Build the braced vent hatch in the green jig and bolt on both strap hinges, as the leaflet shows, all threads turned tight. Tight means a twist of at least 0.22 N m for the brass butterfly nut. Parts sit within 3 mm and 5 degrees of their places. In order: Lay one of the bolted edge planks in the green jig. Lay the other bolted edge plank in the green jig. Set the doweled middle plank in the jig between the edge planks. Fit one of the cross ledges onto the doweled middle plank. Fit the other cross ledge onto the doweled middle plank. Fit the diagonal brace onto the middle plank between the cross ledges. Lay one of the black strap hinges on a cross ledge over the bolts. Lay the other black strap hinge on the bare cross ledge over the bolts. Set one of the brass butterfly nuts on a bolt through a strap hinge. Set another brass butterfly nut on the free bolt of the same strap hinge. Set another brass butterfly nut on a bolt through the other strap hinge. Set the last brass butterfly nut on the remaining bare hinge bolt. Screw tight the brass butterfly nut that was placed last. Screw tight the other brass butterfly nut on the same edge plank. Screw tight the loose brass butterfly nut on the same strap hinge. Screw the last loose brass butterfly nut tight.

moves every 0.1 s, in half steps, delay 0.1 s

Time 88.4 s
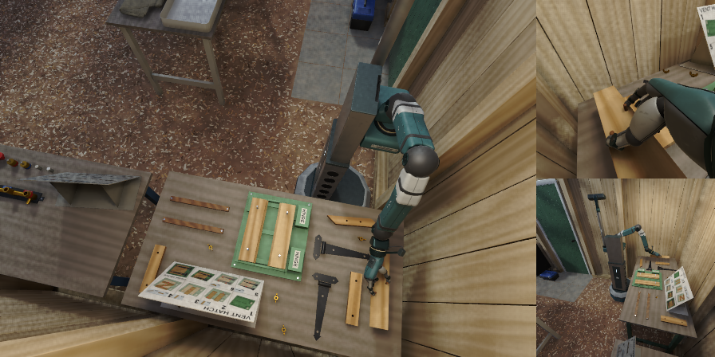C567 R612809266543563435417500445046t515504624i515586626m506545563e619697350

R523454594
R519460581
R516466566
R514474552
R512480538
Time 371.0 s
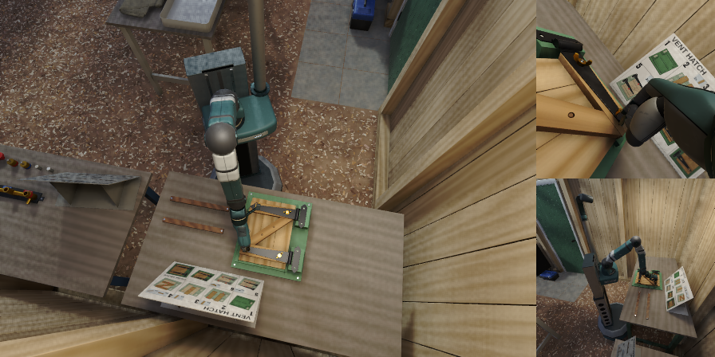C567 R477821305502598483511483402000t521544580i517547624m506544575e467689362

R512500474i499505501
R502500484
hold
Ri499507501
R498498496i499507502
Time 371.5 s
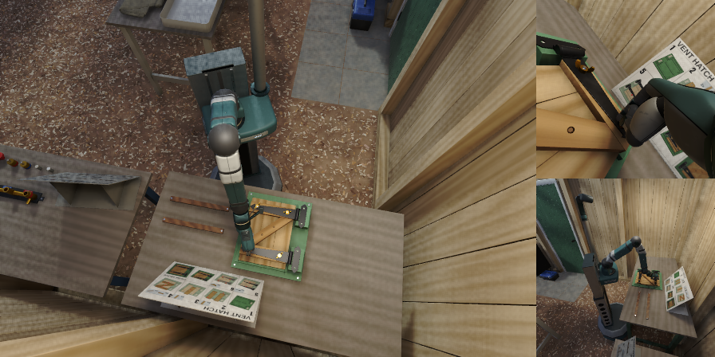C567 R480821302503598483513483402000t521544580i518545624m506544575e467689362

Ri499508502
R498500493i498509502
R498500489i498509502
R496500485i498510502
R493500485500502500500i498510502
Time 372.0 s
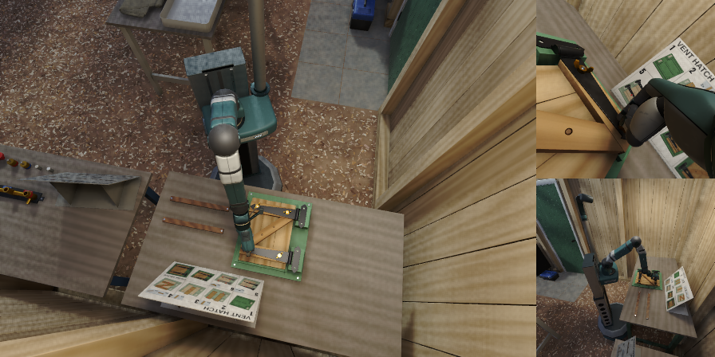C567 R479821301503598483513483402000t521544580i517547624m506544575e467689362

R493500490i498510502
R490498493500502500500
R489498494
R489500494500502500500
R488500496500502500500i499506501
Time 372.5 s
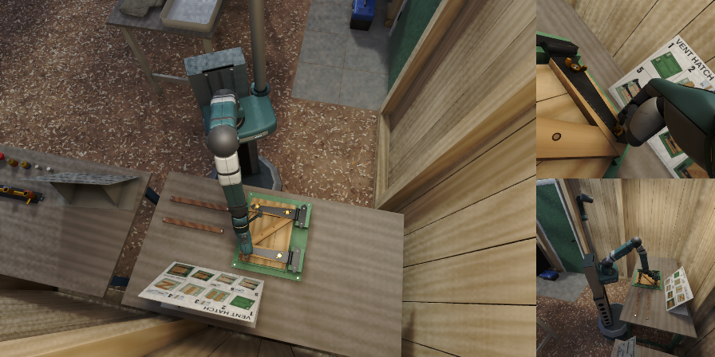C567 R477821298502598483511483402000t521544580i516552626m506544575e466690361

R487500501500502500500i499505501
R486500502500502500500i499504500
R486500502500504500500
R488500503i499503500
R489500504i499503500
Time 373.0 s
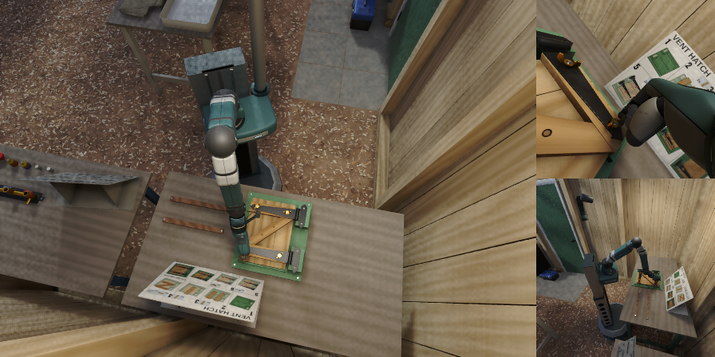C567 R474821298502598483509483402000t521544580i516552626m506544575e465690361

R490500507500502500500i500502500
R491500508
R493500510500502500500
R492500511i499502500
R493500512
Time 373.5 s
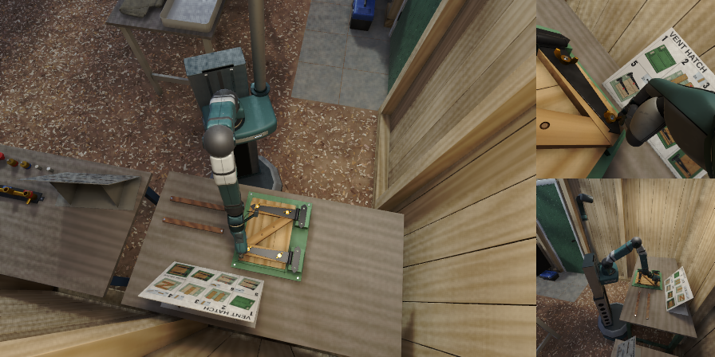C567 R472821300502598483507483402000t521544580i517552626m506544575e463689361

R498500513i500501500
R501500513
R503500512
R506500512500498500500
R507500510i500500499
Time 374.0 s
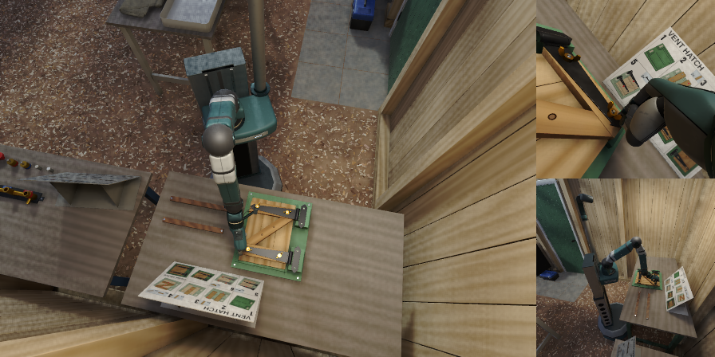C567 R472821303502598483507483402000t521544580i517552626m506544575e463689362

R510500510500498500500
R512500507500498500500
R512500504500498500500
R515500503500496500500i500500499
R500500500500500500500
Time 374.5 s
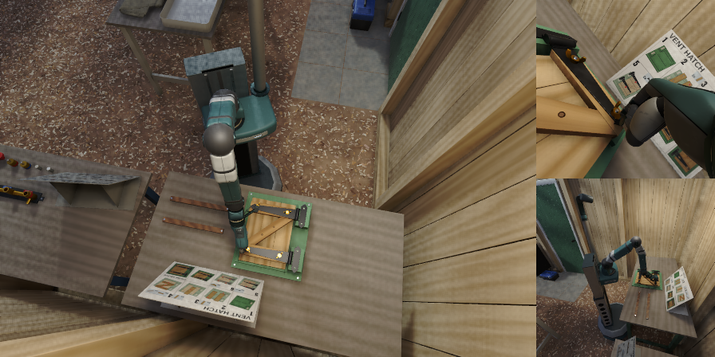C567 R473821304502598483508482402000t521544580i517551625m506544575e464688362

hold
hold
hold
hold
hold
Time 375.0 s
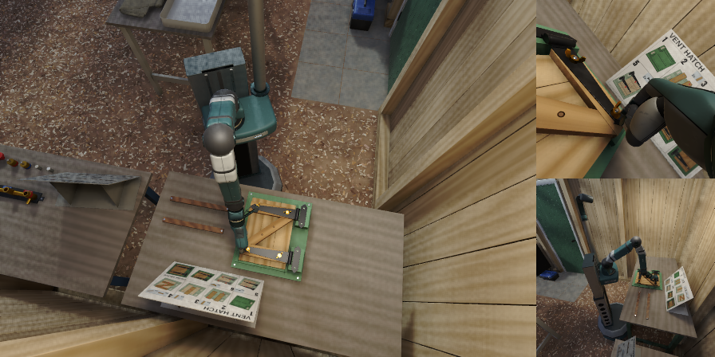C567 R473821304502598483508483402000t521544580i517549625m506544575e464688362

R500500503500500500500
R498500506i499502500
Ri499503500
hold
R503500502
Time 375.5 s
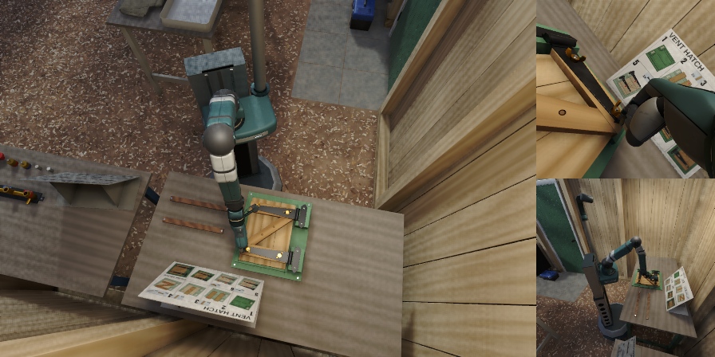C567 R472821305502598483508483402000t521544580i517549625m506544575e464688362

R506500502
R508498503500498500500i499503500
R508500503
R508500503
R509500502500498500500
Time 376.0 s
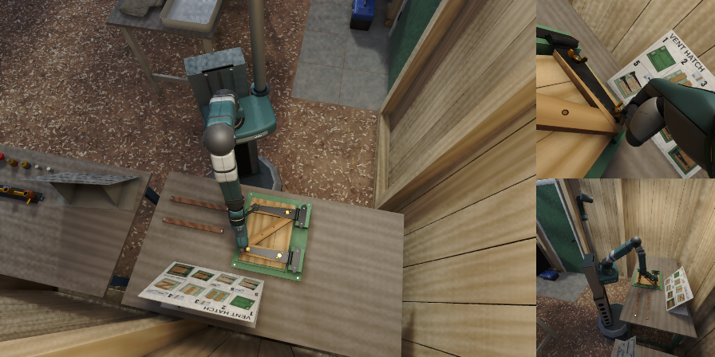C567 R473821305502598483509483402000t521544580i517551625m506544575e464688362

R509500502
R509500502
hold
hold
R506500499
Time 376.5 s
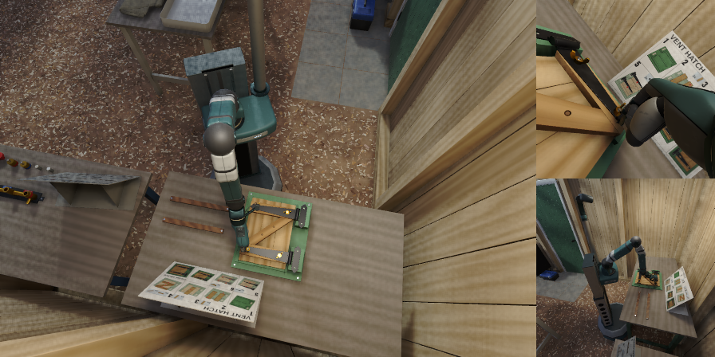C567 R474821306502598483509483402000t521544580i517550625m506544575e465688362

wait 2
R509500502499498502500
R512500501
R512500501500498500500i500502500
R513500499500498500500
R514500498
